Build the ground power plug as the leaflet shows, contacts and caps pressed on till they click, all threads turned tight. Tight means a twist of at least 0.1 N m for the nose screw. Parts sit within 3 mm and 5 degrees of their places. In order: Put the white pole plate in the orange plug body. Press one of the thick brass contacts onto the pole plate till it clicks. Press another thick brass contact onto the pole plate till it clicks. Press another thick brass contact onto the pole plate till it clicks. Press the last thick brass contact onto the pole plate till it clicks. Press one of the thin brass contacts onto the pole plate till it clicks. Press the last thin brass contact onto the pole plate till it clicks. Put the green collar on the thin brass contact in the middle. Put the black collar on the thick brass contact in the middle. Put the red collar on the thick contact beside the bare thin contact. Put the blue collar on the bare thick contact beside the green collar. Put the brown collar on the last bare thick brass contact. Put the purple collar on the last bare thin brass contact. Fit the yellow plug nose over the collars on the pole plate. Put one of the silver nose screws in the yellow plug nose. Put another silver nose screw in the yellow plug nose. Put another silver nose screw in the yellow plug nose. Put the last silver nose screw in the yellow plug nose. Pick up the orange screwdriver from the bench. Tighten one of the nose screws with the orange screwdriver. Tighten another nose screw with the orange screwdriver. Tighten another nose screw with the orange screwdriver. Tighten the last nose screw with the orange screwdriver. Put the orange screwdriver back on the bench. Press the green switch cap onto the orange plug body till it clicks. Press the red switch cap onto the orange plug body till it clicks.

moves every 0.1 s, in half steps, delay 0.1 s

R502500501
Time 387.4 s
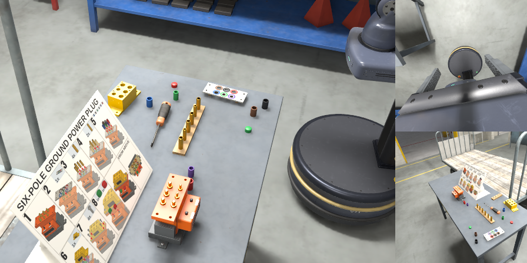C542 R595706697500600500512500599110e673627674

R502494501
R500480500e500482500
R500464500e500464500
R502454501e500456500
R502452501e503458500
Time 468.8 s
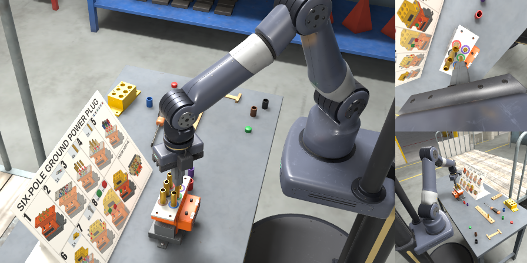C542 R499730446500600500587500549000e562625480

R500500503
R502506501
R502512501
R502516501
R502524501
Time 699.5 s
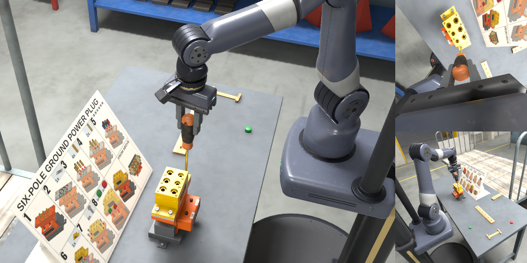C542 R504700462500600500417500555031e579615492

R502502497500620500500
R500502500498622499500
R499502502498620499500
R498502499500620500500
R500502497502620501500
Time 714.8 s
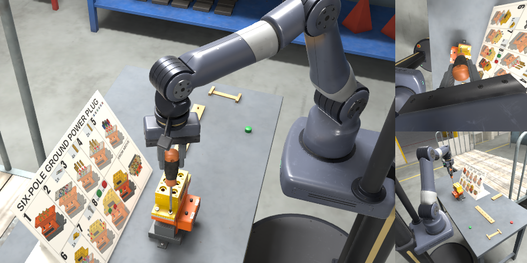C542 R495699431500600500400500493031e565624477

R506502499500622500500
R504502501498620499500
R500502500500620497500
R500502497501620498500
R501502498500622500500
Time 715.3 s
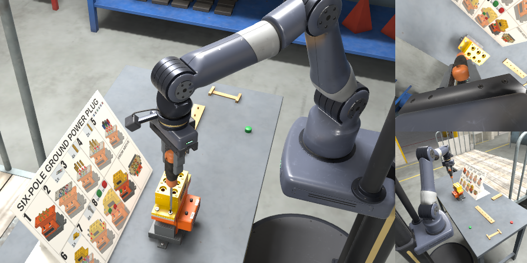C542 R496699431500600499451501587031e566624477

R500502500500620500500
R500502500500622500500
R500502500500622500500
R499502502500620500500
R499502502500620500500
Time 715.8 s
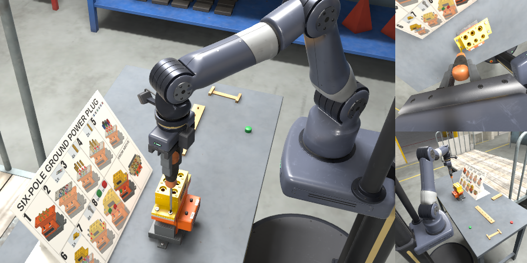C542 R496699430500600500557500582031e565624476

R496502502501622498500
R496502502501622498500
R498502506500620500500
R502502504502622501500
R500502503503614500500
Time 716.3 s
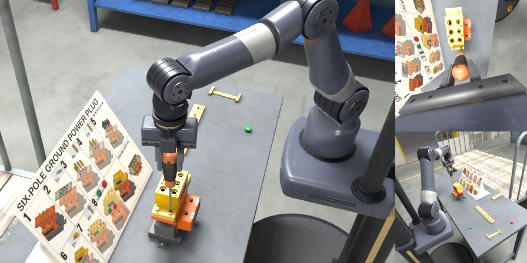C542 R494699430501600499600499495031e564625476

R499502504501570498500
hold
R502502504500506500500
hold
hold
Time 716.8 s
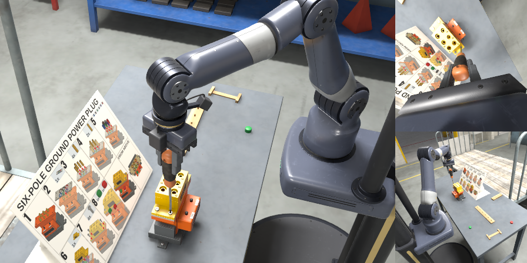C542 R494699430500600499576499435031e564625476

R503494502502510501500
R503488502
R502488504500462500500
R503494500500410500500
R504498498500386500500
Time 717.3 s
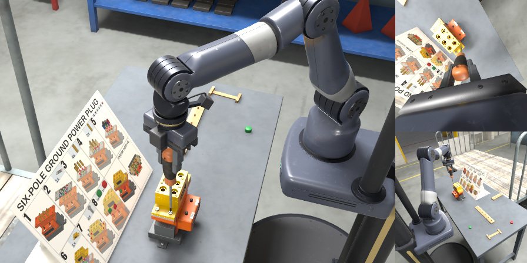C542 R494698430500600500581500441031e565625476

R504498498500382500500
R506498499500380500500
R506498502500382500500
R506498502500382500500
R505498504500382500500
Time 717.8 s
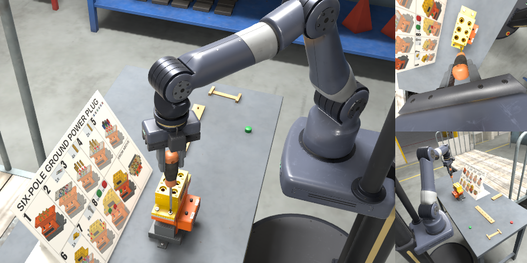C542 R495698430500600500589500546031e565625476

R505500504500382500500
R505500506500382500500
R505498506500382500500
R502498504501382498500
R501498506501382498500
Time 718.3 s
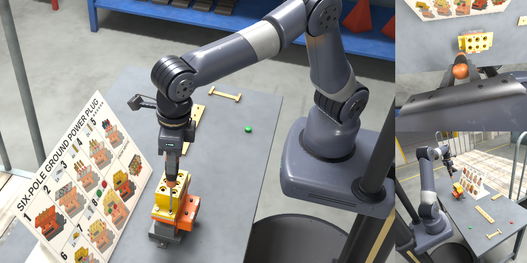C542 R496698430500600500498500600031e566624477

R502500507500380500500
R502498507500380500500
R499498504501380498500
R496498505501380498500
R500500507500380500500
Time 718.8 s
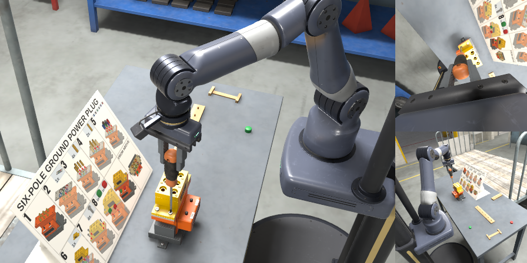C542 R496698431500600500409501541031e566624477

R499500504500382500500
R502500501502382501500
R500500500502380501500
R498500503500386500500
R499506502501420498500
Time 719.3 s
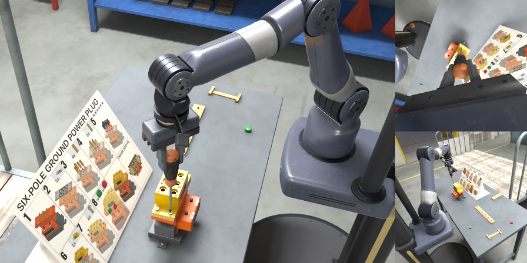C542 R495698431500600500423500436031e565624477

R500512500
R506510502502534501500
R505512506500590500500
R505512504501616498500
R505512504501620498500
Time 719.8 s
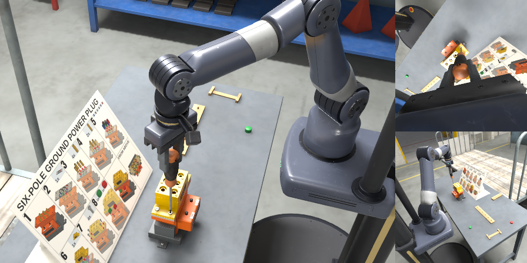C542 R495698431500600500433500425031e565624477

R505512504501622498500
R504512501501620498500
R504512501501620498500
R504512501501622498500
R503512500501622498500
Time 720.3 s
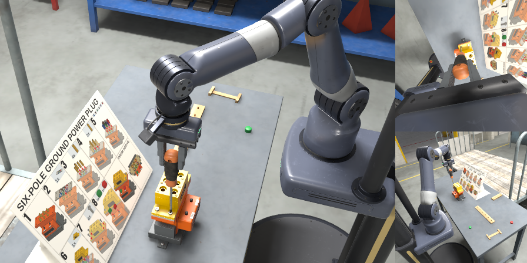C542 R496698431500600500407500537031e566624477

R503512500501622498500
R503512500501622498500
R501512498501622498500
R501512498501622498500
R500512500501620498500
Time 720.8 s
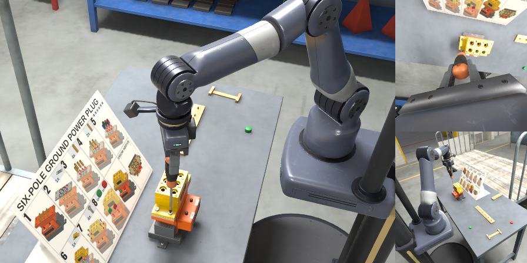C542 R496698430500600500494500600031e566624476

R498512499501620498500
R497512500501620498500
R496512502501622498500
R499512504500622500500
R499512504500622500500
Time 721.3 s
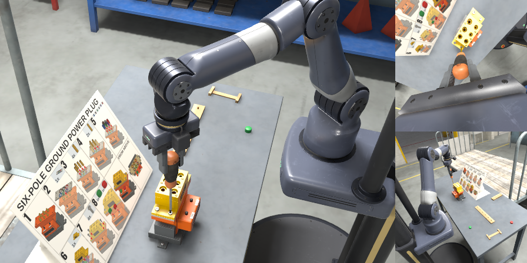C542 R495698429500600500580500559031e564625475

R496512505501622498500
R498512503501622498500
R498512506501614498500
R502512507500572500500
hold
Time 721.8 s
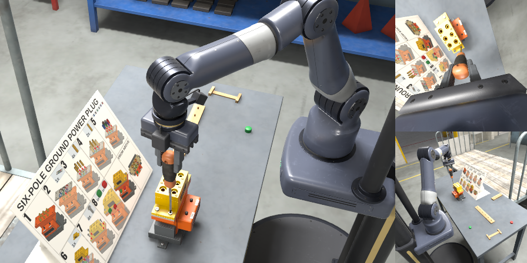C542 R494698430501600500583499445031e564625476

R502512501503506500500
hold
hold
R502510504500496500500
R502506504500492500500
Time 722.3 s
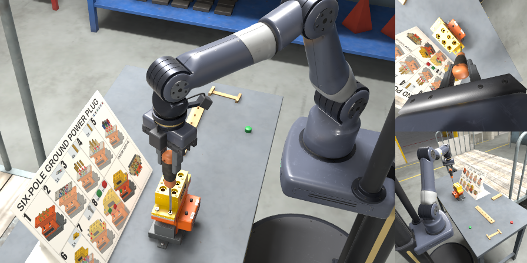C542 R494698430500600500577500436031e564625476

R500496503501494498500
R500486503501492498500
R506482502502470501500
R505488504499442502500
R502494501500416500500
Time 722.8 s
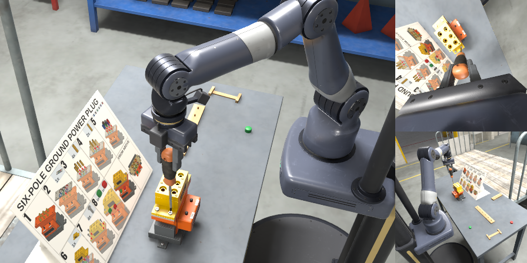C542 R494697430501600500585500447031e565625476

R500498503500398500500
R503498502499392502500
R501496506497390500500
R503496502500388500500
R503498502500388500500
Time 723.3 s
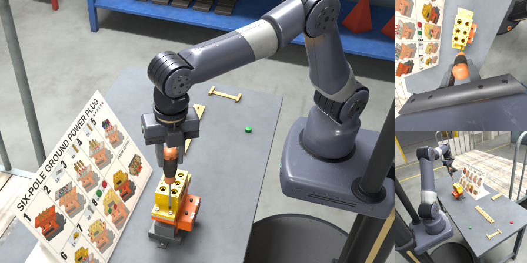C542 R494696431500600500593500536031e565624476

R503498502500390500500
R500498503500390500500
R500498503500388500500
R503498502500388500500
R503496502500388500500
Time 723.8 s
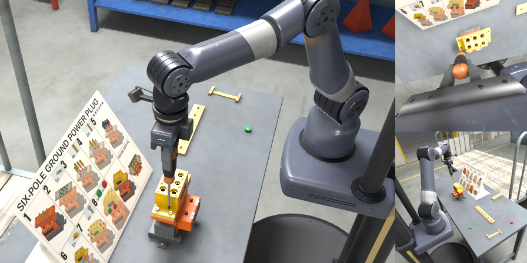C542 R494696431501600500515500599031e565624476

R504496505499388502500
R504498505499390502500
R502498504500390500500
R500496503500388500500
R500496503500388500500
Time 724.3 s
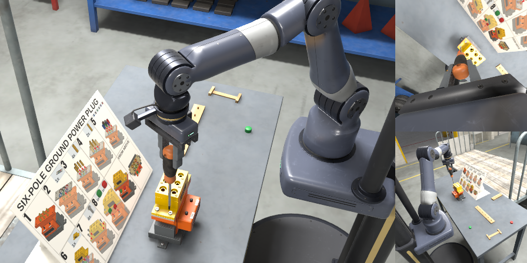C542 R495695431500600500422501563031e565624477

R502496501500390500500
R503498502499390502500
R502500504499388502500
R502500504499388502500
R498502499500390500500
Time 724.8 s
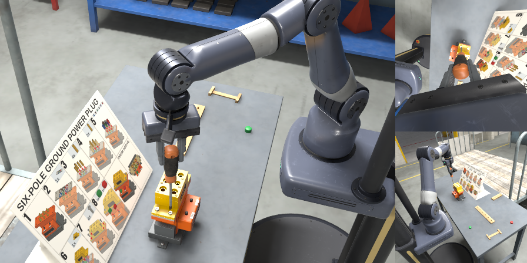C542 R495695431501600500404500473031e565624477

R500502497502390501500
R499504502499400502500
R503502502499414502500
R500500500500440500500
R500500500500464500500
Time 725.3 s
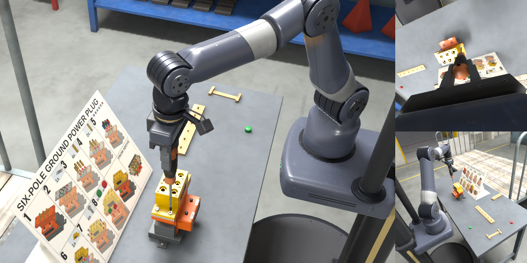C542 R494696431500600500476500403031e565624477

R502500501500482500500
hold
hold
hold
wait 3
R502506501
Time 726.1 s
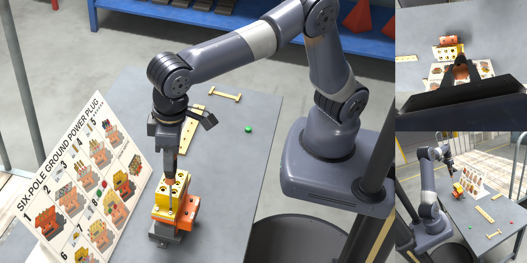C542 R494697431500600500494500400031e565624476

R502512501
R502514501
R500510503
R500510503
hold
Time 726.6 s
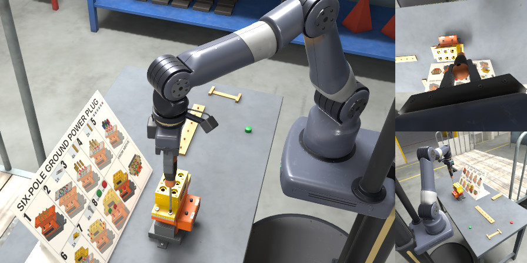C542 R494698431500600500494500400031e564625476

hold
R502502501
R500496503
R499498502
R498502503
R498506503
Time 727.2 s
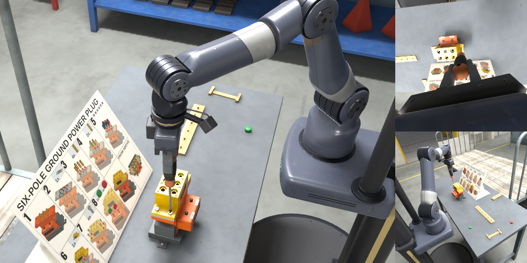C542 R494698431501600500494500400031e564625476

R499510502
hold
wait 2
R500502503
R500496503
R503496502
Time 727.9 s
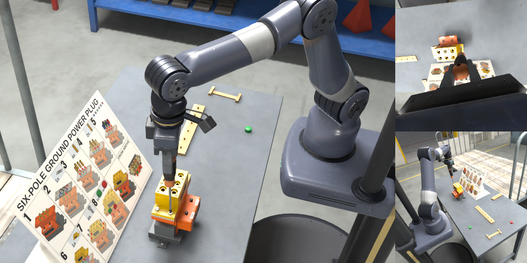C542 R494698431501600500494500400031e564625476

R508500503
R508506503
R506510502
hold
hold
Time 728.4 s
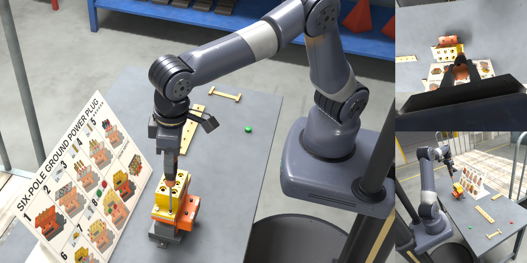C542 R495698431499600500494500400031e565624476

hold
R503502502
R503496502
R501498506
R498502506
R498506506
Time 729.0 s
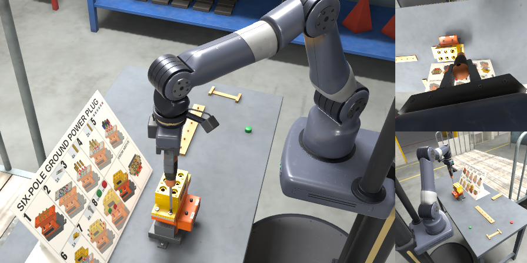C542 R494698431500600500494500400031e565624476

R501510506
R502510504
hold
hold
R500502503
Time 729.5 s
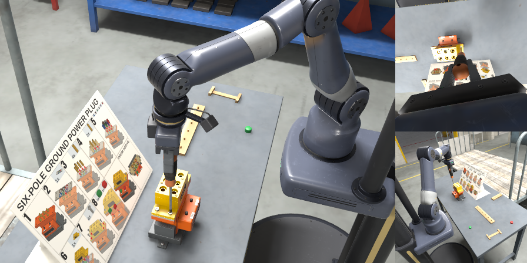C542 R494698431500600499494499400031e565624477

R500496503
R500496500
R502500497
R502506497
R501510498
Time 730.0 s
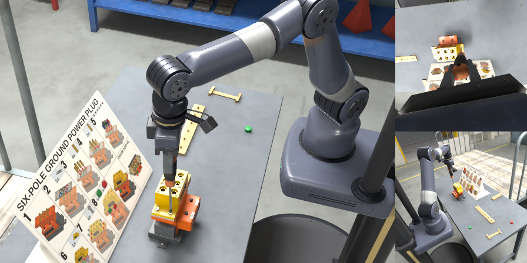C542 R494698431500600500494500400031e564625476

hold
hold
R500502500
R502496501
R498496506
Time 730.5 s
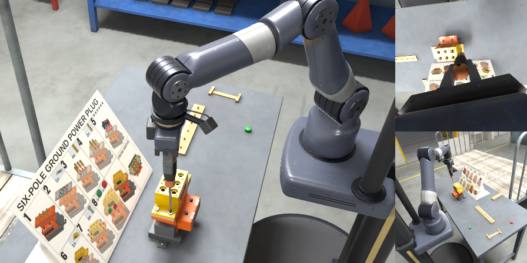C542 R494698430501600501494501400031e564625476

R496498509
R496504509
R498510506
R499512504
R498510503
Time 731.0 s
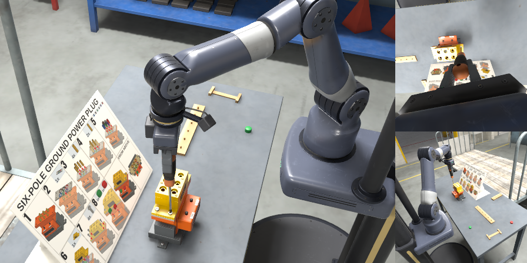C542 R494698431502600499494499400031e564625476

hold
hold
R499502504
R500496503
R506494499
R512496497
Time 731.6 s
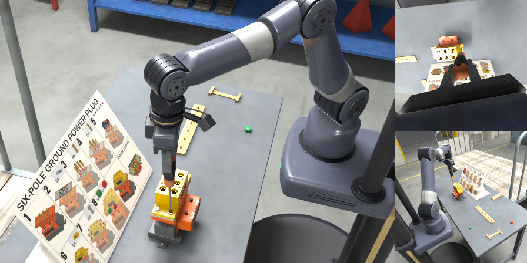C542 R494698431502600499494499400031e564625476

R512506497
R506512499
R504510501
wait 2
R504502501
R503496500
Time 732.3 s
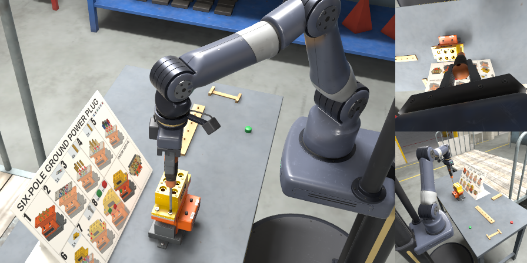C542 R495698430499600501494500400031e565624476

R497496500
R490498503
R490506503
R496510502
R497510500
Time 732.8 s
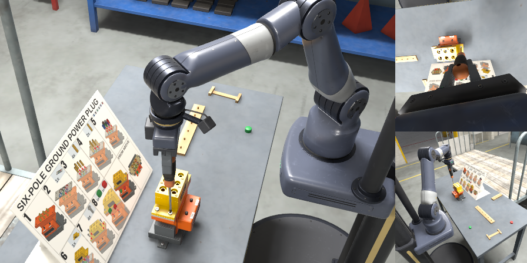C542 R494698431502600500494501400031e563626475

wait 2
R499502502
R499496502
R506494505
R512496507
R512504507
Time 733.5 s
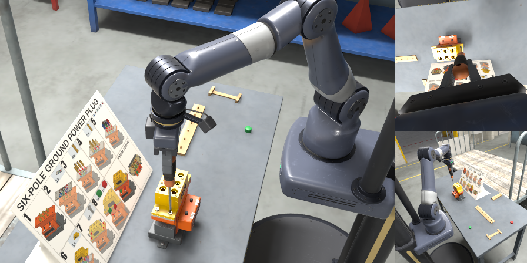C542 R494698431501600500494500400031e564625476

R508512503
hold
hold
hold
R504508505501494496500
R502504504501490496500
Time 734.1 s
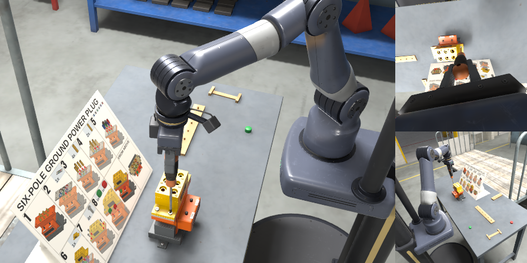C542 R495698431499600499494499400031e566624477

R502494504
R502482501502502497500
R500484500501506498500
R497498500500506500500
R497502500500504500500
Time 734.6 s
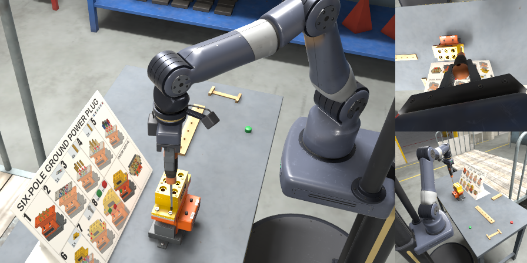C542 R495696431500600500496500400031e565624477

hold
hold
hold
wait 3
R502506501
R502512501
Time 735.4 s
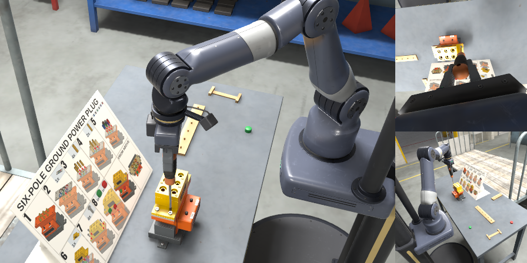C542 R494697431500600500494500400031e565625476

R502514501
R502510501
R502510501
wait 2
R502502501
R502496501
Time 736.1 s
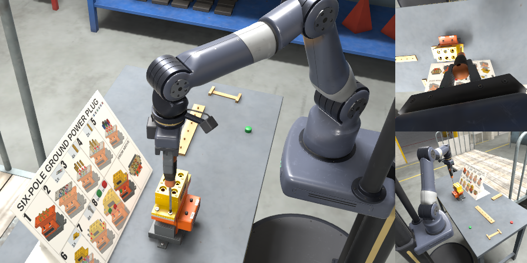C542 R494698431500600500494500400031e564625476

R499498502
R498502503
R498506503
R499510502
hold
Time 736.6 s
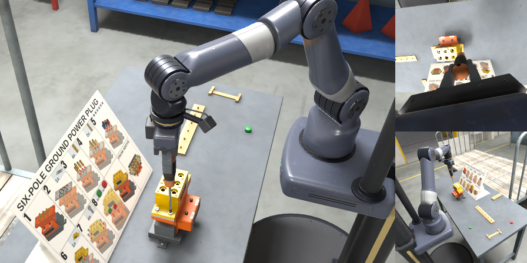C542 R494698431501600500494500400031e564625476

hold
R500502503
R500496503
R504496501
R509500502
R509506502
R506510502
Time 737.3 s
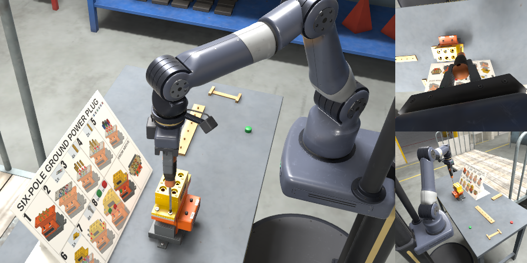C542 R494698431500600500494500400031e565625476

hold
hold
R502504501
R502496501
R501498506
R500502507
